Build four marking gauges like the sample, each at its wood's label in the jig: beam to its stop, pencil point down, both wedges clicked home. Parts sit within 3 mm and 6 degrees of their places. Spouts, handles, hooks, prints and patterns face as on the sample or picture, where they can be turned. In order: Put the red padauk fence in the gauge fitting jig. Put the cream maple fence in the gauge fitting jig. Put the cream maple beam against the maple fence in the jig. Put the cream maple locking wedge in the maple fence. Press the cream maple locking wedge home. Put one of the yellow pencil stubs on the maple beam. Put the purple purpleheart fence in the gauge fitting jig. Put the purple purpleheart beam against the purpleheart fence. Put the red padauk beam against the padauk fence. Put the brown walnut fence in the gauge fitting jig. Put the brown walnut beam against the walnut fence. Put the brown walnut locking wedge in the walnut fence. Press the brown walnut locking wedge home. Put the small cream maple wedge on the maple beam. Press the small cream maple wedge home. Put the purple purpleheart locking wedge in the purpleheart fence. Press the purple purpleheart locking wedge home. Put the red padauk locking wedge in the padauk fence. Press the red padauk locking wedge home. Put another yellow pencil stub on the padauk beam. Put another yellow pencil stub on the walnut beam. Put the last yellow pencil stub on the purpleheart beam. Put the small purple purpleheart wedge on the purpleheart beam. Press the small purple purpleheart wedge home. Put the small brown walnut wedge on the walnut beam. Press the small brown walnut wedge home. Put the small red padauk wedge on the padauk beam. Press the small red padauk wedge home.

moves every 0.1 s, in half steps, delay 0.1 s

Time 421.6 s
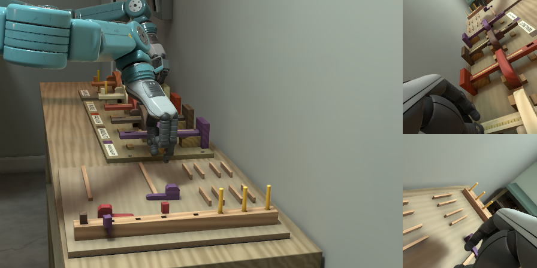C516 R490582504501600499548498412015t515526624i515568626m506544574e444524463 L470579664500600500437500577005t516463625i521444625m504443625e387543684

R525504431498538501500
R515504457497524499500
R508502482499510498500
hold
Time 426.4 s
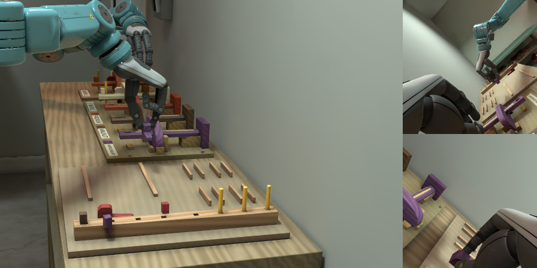C516 R479572530502600500593498536003t515532625i516557626m507544564e432521451 L468559608520585451468553578005t516463625i521444625m504443625e392557675

R476500558501428502500
R476500558500428500500
R476500558502428499500
R476500558500428500500e525490524
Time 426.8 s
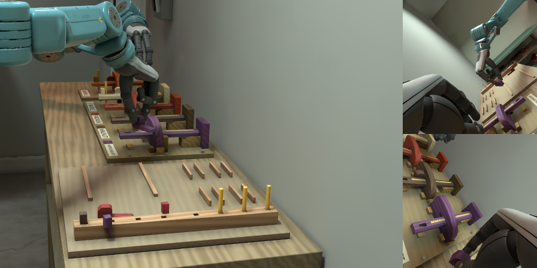C516 R474572543501600501563498578003t515532625i516557626m507544564e435521454 L468559608520585451468553579005t516463625i521444625m504443625e392557675

R476500558500428500500
R474502558500428500500
R476504558500428500500
R479500559500428500500
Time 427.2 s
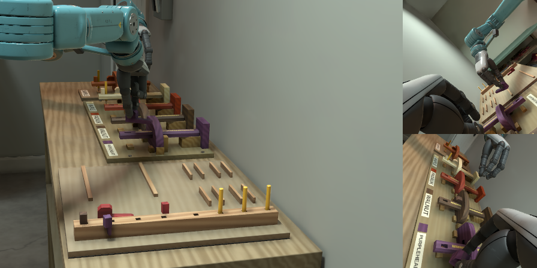C516 R469572555501600501516499599003t515532625i516557626m507544564e443520462 L468559608520585451468553578005t516463625i521444625m504443625e391556675

R477504553500432500500
R478510546500440500500t502509497e536508556
R484524535500456500500
R493540520500476500500
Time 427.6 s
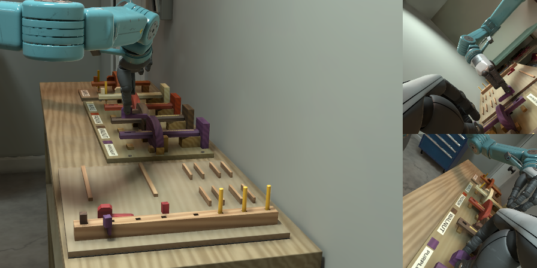C516 R464575564500600501475499597003t516532625i516557626m507544564e451522474 L468559608520585451468553579005t516463625i521444625m504443625e391556675

R497548508500490500500
R498540501502496499500
R500524500
R500510500500500500500
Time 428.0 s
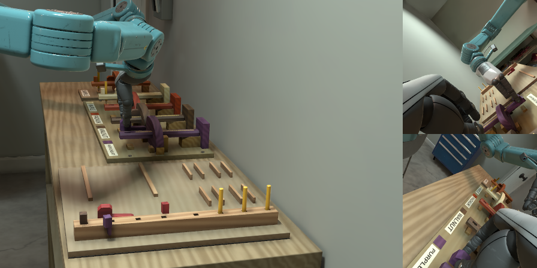C516 R464582566500600502470498595003t516532624i516557626m507544564e451527476 L468559608520585451468553579005t516463625i521444625m504443625e391556675

hold
hold
hold
R505504496503498501500
R508508494504496500500
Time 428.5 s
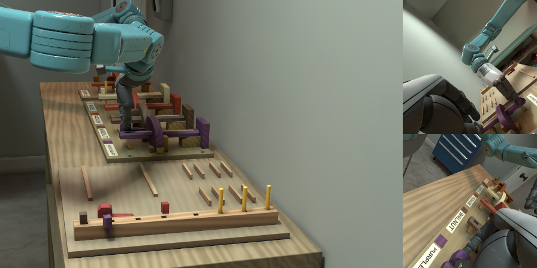C516 R464583566500600502470498595003t516532624i516557626m507544564e451527476 L468559608520585451468553578005t516463625i521444625m504443625e391556675

R511506495
R512502502
R512500504
R512500504
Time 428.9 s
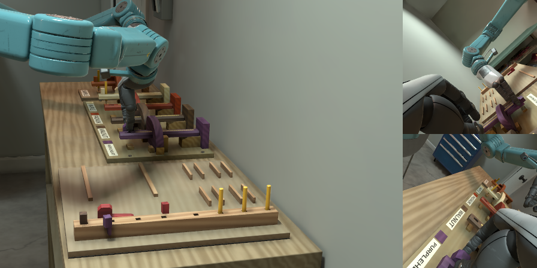C516 R466584565499600504468496595003t516532624i516557626m507544564e451528476 L468559608520585451468553579005t516463625i521444625m504443625e391556675

R517500504
R520500507
R525500507
R525500507
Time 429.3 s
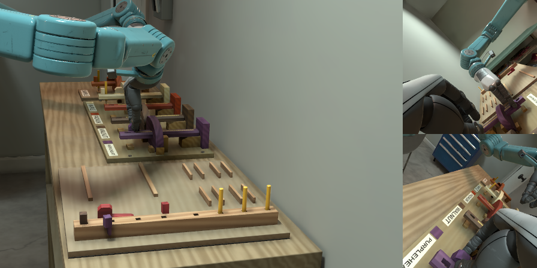C516 R470584566499600504468496595003t516532624i516557626m507544564e452529478 L468559608520585451468553579005t516463625i521444625m504443625e391556675

R519500505
R512500504t500506499i501494498e506494508
Rt500502500i500498500
R503498501t500499500i500501500
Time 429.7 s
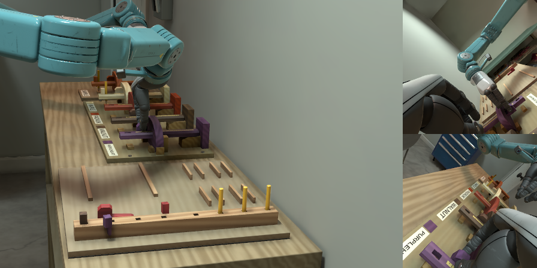C516 R473584567499600504468496595004t516532625i516558626m507544564e454528480 L468559608520585451468553579005t516463625i521444625m504443625e391556675

Ri500501500
R500500500t500498499i500501499
Rt500498500i499502500
Rt500494500i499507500m500500502
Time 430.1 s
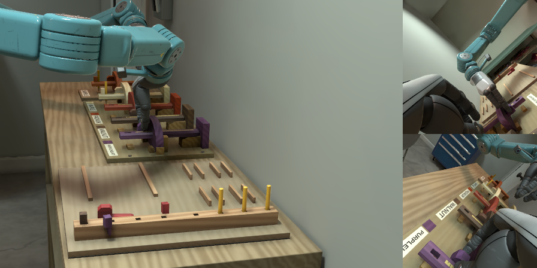C516 R474584567499600504468496595007t516530624i516559626m507544564e454528480 L468559608520585451468553579005t516463625i521444625m504443625e391556675

Rt500494500i500509499
Rt500497500i500506499m500499507
Rt499500500
Rm500501504
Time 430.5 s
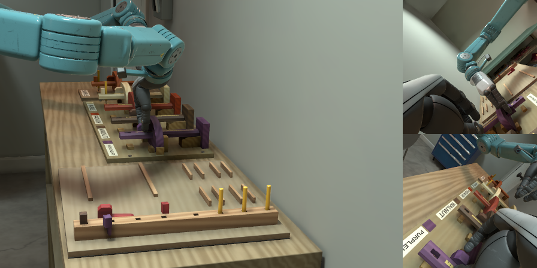C516 R474584567499600504468496595015t516525624i515567625m507543569e454528480 L468559608520585451468553579005t516463625i521444625m504443625e391556675

Rm500500502
Rm500500502
hold
Rm499500502
hold
R495500498
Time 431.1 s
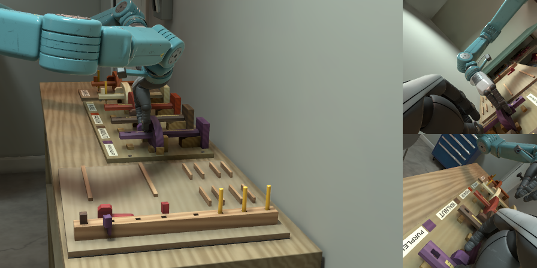C516 R474584567499600504468496595015t515526625i515568625m506543574e454528480 L468559608520585451468553578005t516463625i521444625m504443625e391556675

R485498495501502502500
R474498496
R466498501500502500500
R470500512
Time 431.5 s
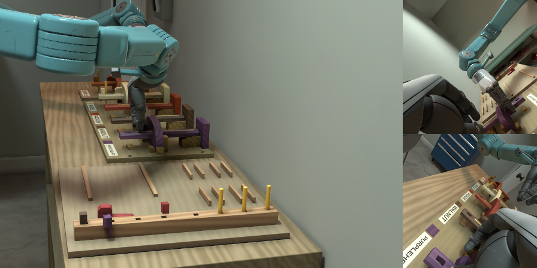C516 R469584567499600504470496595015t515526625i515568625m506543574e452528478 L468559608520585451468553579005t516463625i521444625m504443625e391556675

R480506524
R488514524
R497520514
R504516505
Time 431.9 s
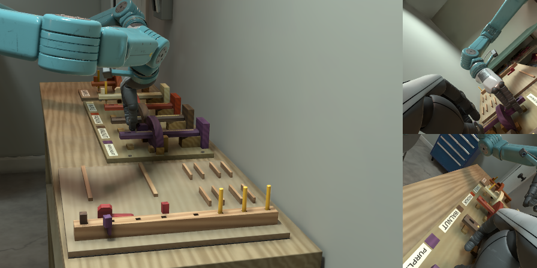C516 R466586571499600504470496595015t515526625i515568625m506543574e454529480 L468559608520585451468553578005t516463625i521444625m504443625e391556675

R512508504 L500500500
R518502506
R520500507
R520500507
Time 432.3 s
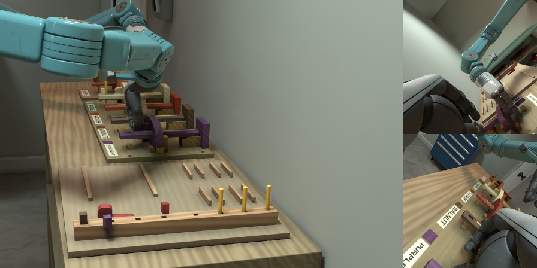C516 R469587572499600504470496595014t517526625i515568625m506543574e454530482 L468559608520585451468553579005t516463625i521444625m504443625e391556675

R522500506500502500500
R525500507
R527500508t492501500e507496517
R530502509t489500500e507494517
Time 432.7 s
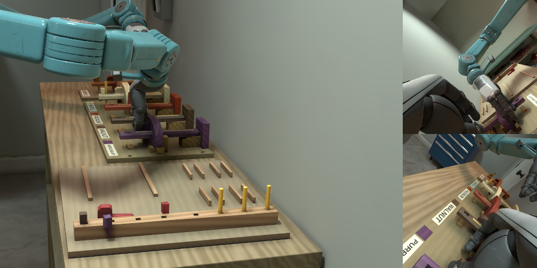C516 R471587573498600503471496596014t526526625i515568625m506543574e455530485 L468559608520585451468553579005t516463625i521444625m504443625e391556675

R532502508e505500517
R532502508t482501499
R528502506t478501499
Rt475501499
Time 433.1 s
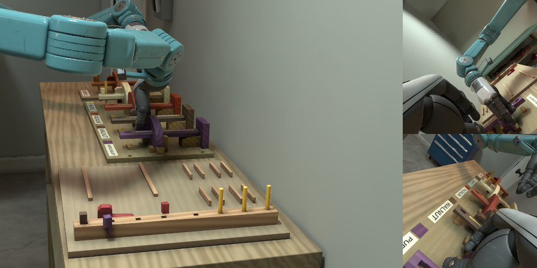C516 R473587573498600503472497596015t532526624i515568625m506543574e455530486 L467559608520585451468553579005t516463625i521444625m504443625e391556675

R528502504t470502499
Rt468502498
hold
Rt467503498
Rt467502498
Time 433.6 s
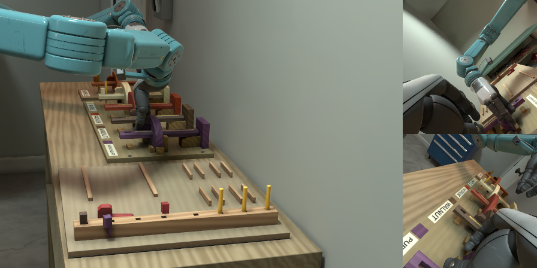C516 R473587573498600503472497596015t530525624i515568625m506543574e455530486 L467559608520585451468553579005t516463625i521444625m504443625e391556675

Rt466503497
Rt466503497
Rt465503496
R530502505t465503496
R523500503t465503496
R513500501t465503496
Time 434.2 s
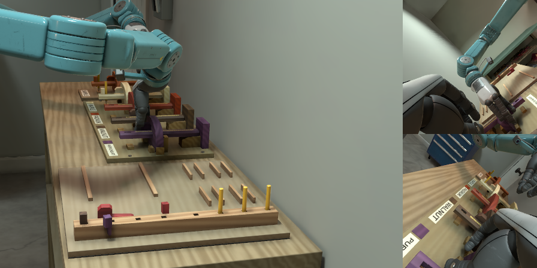C516 R472587573498600503472497596015t528525624i515568625m506543574e455530485 L467559608520585451468553579005t516463625i521444625m504443625e391556675

R500500496t468502497
R488498492t469503496
R476498490t472502495
R472494490
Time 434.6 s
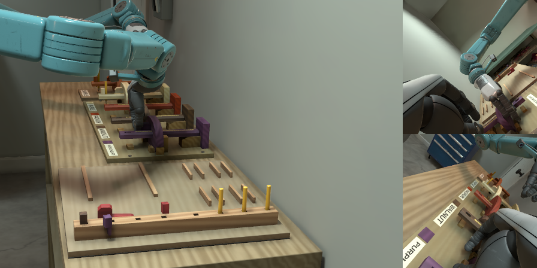C516 R468587572498600503472496596013t511527624i515568625m506543574e454530481 L468559608520585451468553578005t516463625i521444625m504443625e391556675

R475484493
R482480494
R492486497t497500500
R497494499t503499501
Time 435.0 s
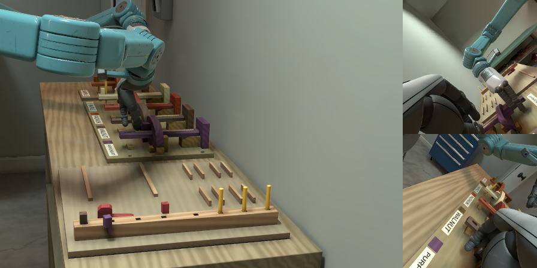C516 R463585570499600504471496596012t493528620i515568625m506543574e453528479 L468559608520585451468553578005t516463625i521444625m504443625e391556675

Rt507499503
Rt515499503
Rt517499503
R502492495t514499502e499492498
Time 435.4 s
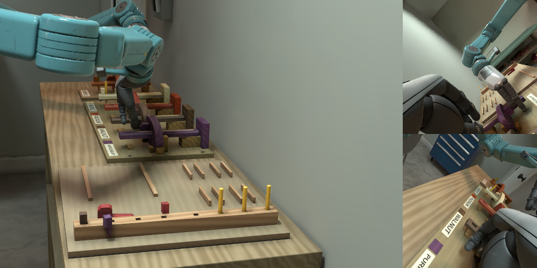C516 R463584570499600504471496595014t505527623i515568625m506543574e453528479 L468559608520585451468553578005t516463625i521444625m504443625e391556675

R505478485e495486489
R510470466e489484474
R516474446e480488458
R526484422500502500500e471494447
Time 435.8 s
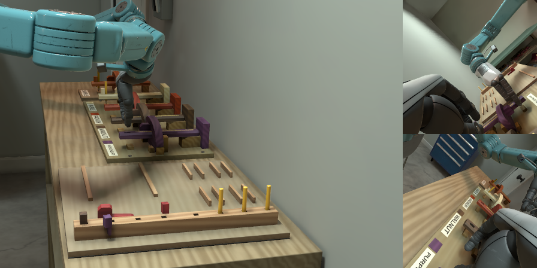C516 R465580565499600504470496595014t515526625i515568625m506543574e450525473 L468559608520585451468553578005t516463625i521444625m504443625e391556675

R531492403498504501500e461498438
R533498391498504501500e453500435
R535500386e454500441
R535500386500502500500e454500448
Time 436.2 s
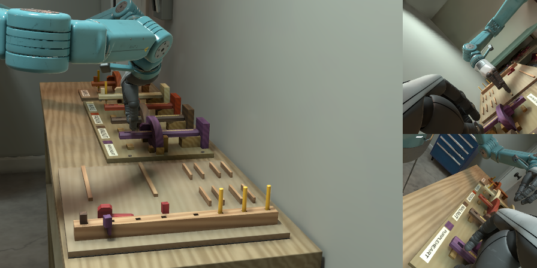C516 R471578545499600504473496596014t515526625i515568625m506543574e441525460 L468559608520585451468553578005t516463625i521444625m504443625e391556675

R533502387497504499500
R527500387497504499500
R515500385498504501500
R506500385498504501500
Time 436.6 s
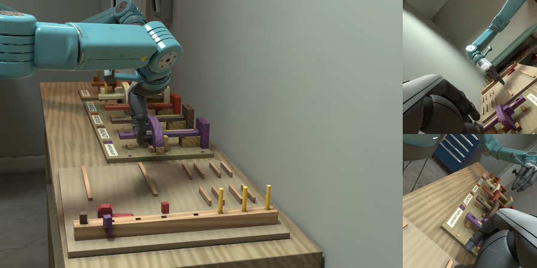C516 R477578521499600503475497597014t515526625i515568625m506543574e431525451 L468559608520585451468553578005t516463625i521444625m504443625e391556675

R495502385
R486500384497504499500
R482500384
R480500385498504501500
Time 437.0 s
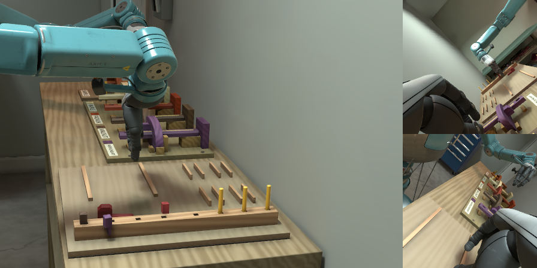C516 R475578497500600503478498597014t515526625i515568625m506543574e419524443 L468559608520585451468553578005t516463625i521444625m504443625e391556675

R480500385
R481504393498502501500
R483514407498502501500
R489520431
